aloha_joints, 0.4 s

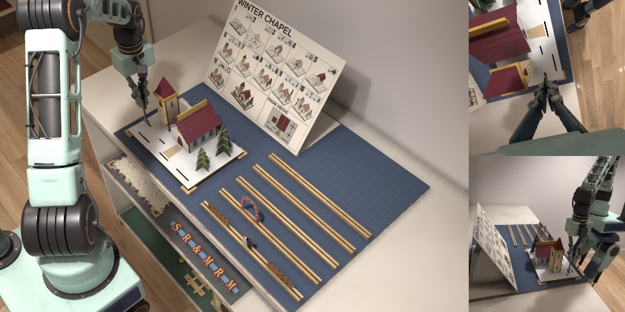R joints -51 41 -10 89 8 51 129, 425 387 948, 0 0 -100, -100 0 0, 4. Torso joints 399. Base. Camera -45 -543 1914, 42 48 -77, 75 -66 0
[-0.894, 0.720, -0.172, 1.545, 0.143, 0.890, 2.247, 0.03, 0.399, 0.000, 0.000, 0.000]

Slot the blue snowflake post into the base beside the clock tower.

[-0.891, 0.727, -0.172, 1.539, 0.144, 0.889, 2.243, 0.00, 0.399, 0.000, 0.000, 0.000]
